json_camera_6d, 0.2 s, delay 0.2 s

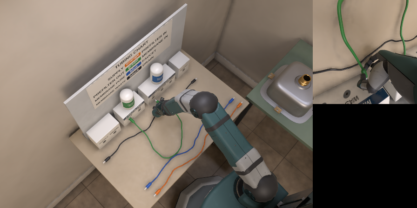R 12 -7 1617, -3 -55 84, -49 73 47, 5, tips 17 30 106, 20 55 108, 7 45 63. Camera 2287, 1 -42 -91
{"arm": {"position": [0.012, -0.007, 1.617], "rotation": [0.870, 0.399, 0.288, -0.492, 0.735, 0.467], "gripper": 0.005, "thumb": [0.017, 0.030, 0.106], "index": [0.020, 0.055, 0.108], "middle": [0.007, 0.045, 0.063]}}

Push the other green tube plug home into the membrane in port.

{"arm": {"position": [-0.001, -0.020, 1.621], "rotation": [0.854, 0.420, 0.306, -0.519, 0.717, 0.465], "gripper": 0.000, "thumb": [0.017, 0.032, 0.104], "index": [0.020, 0.047, 0.103], "middle": [0.007, 0.045, 0.063]}}
